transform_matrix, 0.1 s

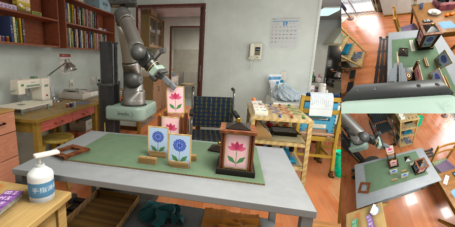R 389 -391 272, 75 0 -66, -1 -100 0, 2. Base. Camera 660 -1552 395, -23 95 -20, 97 24 2
matrix: 0.665 -0.007 0.747 0.389 -0.005 -1.000 -0.004 -0.391 0.747 -0.001 -0.665 0.272; gripper: 0.002
base: 0.000 0.000 0.000

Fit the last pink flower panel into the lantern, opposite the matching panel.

matrix: 0.665 -0.008 0.747 0.389 -0.005 -1.000 -0.006 -0.391 0.747 0.000 -0.665 0.266; gripper: 0.000
